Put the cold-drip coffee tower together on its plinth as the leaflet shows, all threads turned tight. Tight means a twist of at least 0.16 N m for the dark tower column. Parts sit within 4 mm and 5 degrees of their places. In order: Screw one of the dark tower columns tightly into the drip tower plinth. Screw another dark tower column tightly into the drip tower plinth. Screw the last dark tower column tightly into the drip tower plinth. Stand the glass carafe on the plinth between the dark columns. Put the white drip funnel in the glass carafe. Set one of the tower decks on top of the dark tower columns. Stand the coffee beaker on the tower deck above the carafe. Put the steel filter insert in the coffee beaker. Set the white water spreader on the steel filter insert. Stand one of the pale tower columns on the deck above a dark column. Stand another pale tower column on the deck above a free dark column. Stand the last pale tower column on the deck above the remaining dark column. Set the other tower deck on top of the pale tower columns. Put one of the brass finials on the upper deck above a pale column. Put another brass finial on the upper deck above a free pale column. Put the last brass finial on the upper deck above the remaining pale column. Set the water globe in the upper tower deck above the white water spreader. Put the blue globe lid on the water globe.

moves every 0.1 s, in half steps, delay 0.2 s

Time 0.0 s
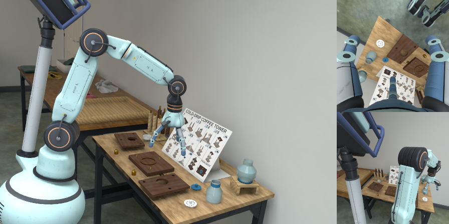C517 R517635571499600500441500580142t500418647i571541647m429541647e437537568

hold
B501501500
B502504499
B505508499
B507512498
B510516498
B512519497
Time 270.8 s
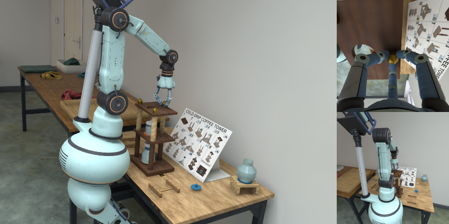C517 R507622678499600500600501499017t500483645i515508645m486508645e444517634

Rt500510495i490492494m510492494
R500500500t500503498i496497498m503497498
Rt500499500i501501500m499501500
Rt500497500i503502500m497502500
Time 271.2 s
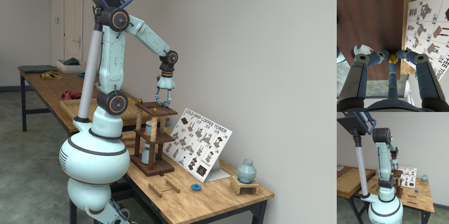C517 R507622678500600500600500499018t500482645i515508645m486508645e444517635

Rt500496500i504503500m496503500
Rt500493501i507504501m492505501
hold
R500496500t500493501i507504501m493504501
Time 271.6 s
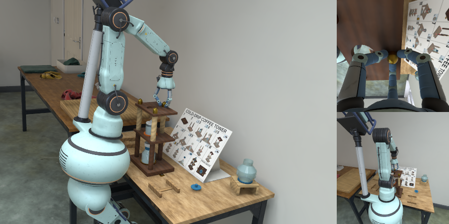C517 R507622678500600500600500499026t500478645i518510645m483510645e444517635

R500474500t500484501i514509501m486508501
R503452499
R515450491m490506500
R535462480500502500500
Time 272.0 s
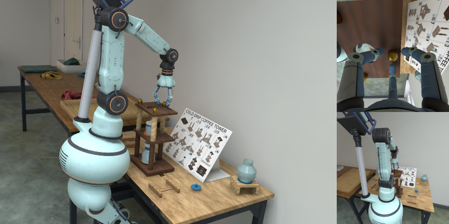C517 R507620678499600500600501499045t500469647i526515647m474515647e443517634

R567484466i502501500
R594504453500504500500
R609520444498504499500
R610530441498506499500
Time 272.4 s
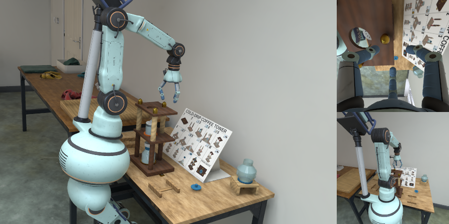C517 R515612674499600500600501498066t500459647i535520647m464520647e443517636

R614536438499508497500
R614538438499508497500
R613540439499508497500
R615540440499510497500
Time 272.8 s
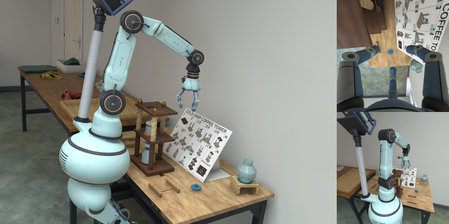C517 R542619660499600501600501492066t500459647i536521647m464521647e462519644

R612540441499510497500
R613542439498510499500
R612540441498510499500
R614542442499510497500
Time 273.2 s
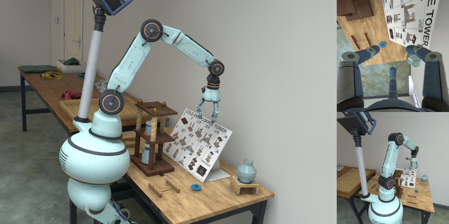C517 R566627647499600501599501485067t500459647i536521647m464521647e485527645

R611544443499510497500
R610548441499508497500
R607554443499508497500
R597562450499506497500
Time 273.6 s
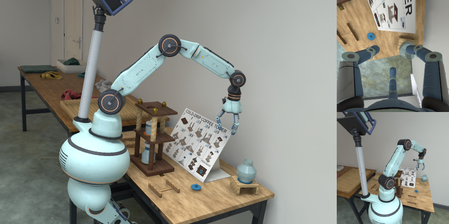C517 R588635636499600500598502479067t500459647i536521647m464521647e507541640

R581568458499504497500
R561568469499504497500
R538566482
R521556492
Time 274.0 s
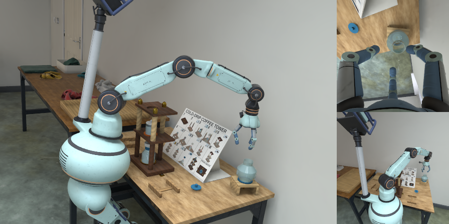C517 R610649625499600500597501474067t500459647i536521647m464521647e525563634

R510532498
hold
hold
hold
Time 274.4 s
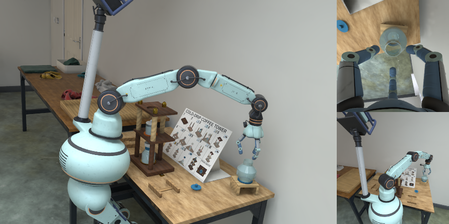C517 R614659623499600500596501474067t500459647i536521647m464521647e531573632

R499526502
R499548502
R501554503
R501544503
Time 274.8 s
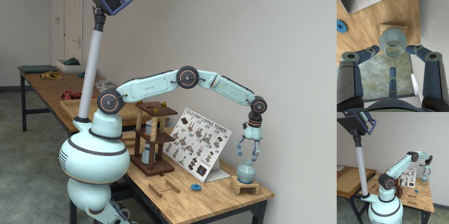C517 R614662623500600500596500473067t500459647i536521647m464521647e531574632

R499526502
hold
R500500500
hold
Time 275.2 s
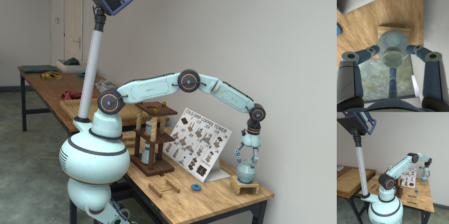C517 R614670623500600500596500473067t500459647i536521647m464521647e533578632

Rt500507500i495497500m505497500
Rt500513500i489494500m511494500
Rt500513500
Ri489494500m511494500
Rt500501500i495497500m505497500
Rt500508497i492495497m508495497
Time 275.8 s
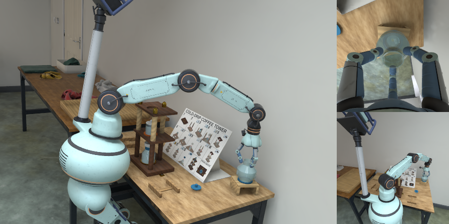C517 R614670623500600500596500474047t500470647i528516647m472516647e533578632

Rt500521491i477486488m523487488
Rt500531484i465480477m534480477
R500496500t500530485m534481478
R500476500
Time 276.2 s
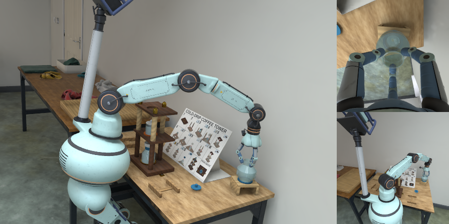C517 R614670623500600500596500474041t500472647i525514647m475514647e533578632

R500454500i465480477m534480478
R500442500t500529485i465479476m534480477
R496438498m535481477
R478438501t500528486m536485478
